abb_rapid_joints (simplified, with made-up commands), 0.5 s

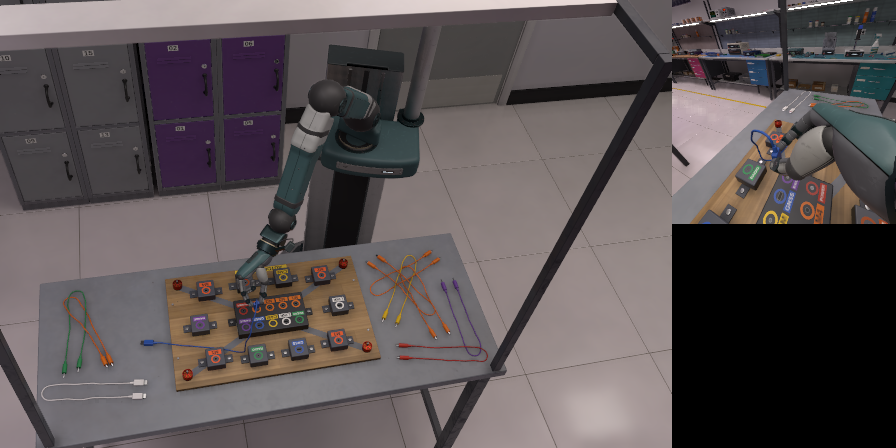R joints 26 41 112 -27 58, 642 -249 162, 64 25 -73, 36 -93 0, 6, tips 12 31 124, 16 59 125, 6 45 65. Torso joints 744. Base. Camera 1733 -135 1846, -64 4 -77, -5 99 10
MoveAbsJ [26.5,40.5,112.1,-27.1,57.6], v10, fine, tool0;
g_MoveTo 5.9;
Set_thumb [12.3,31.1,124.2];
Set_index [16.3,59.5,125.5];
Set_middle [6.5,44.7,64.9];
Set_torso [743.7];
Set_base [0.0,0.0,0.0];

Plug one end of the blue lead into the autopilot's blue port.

MoveAbsJ [25.9,52.7,110.9,-42.1,62.4], v150, fine, tool0;
g_MoveTo 0.0;
Set_thumb [14.5,36.7,122.6];
Set_index [16.0,54.6,124.3];
Set_middle [6.4,44.7,65.1];
Set_base [-0.2,0.0,0.0];
